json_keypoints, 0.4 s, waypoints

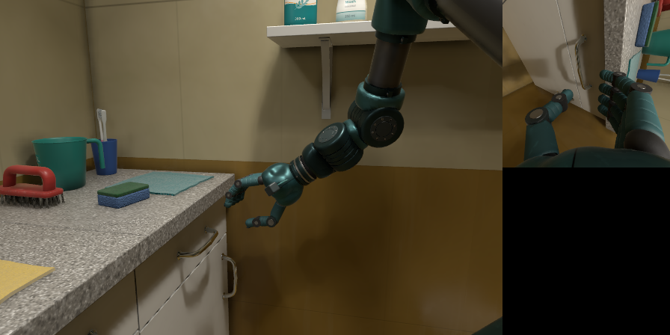R 656 -37 797, 61 53 -59, 49 33 80, 42, tips 0 -32 144, 35 28 147, 12 28 147, -12 28 147, -35 28 146. Camera -31 348 1049, 85 -50 -20, -51 -86 -1
{"arm": {"points": [582.8, -100.1, 868.5, 640.5, -46.8, 772.7, 671.0, -26.4, 822.3], "thumb": [0.0, -31.7, 144.4], "index": [34.5, 28.1, 146.5], "middle": [11.5, 28.1, 146.5], "ring": [-11.5, 28.1, 146.5], "little": [-34.5, 28.5, 146.4]}}

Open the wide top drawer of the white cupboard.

{"arm": {"points": [618.1, -85.4, 808.2, 675.9, -28.7, 714.4, 700.9, -4.2, 764.8], "thumb": [0.0, -30.9, 144.6], "index": [34.5, 28.6, 146.6], "middle": [11.5, 28.6, 146.6], "ring": [-11.5, 28.6, 146.6], "little": [-34.5, 28.4, 146.6]}}
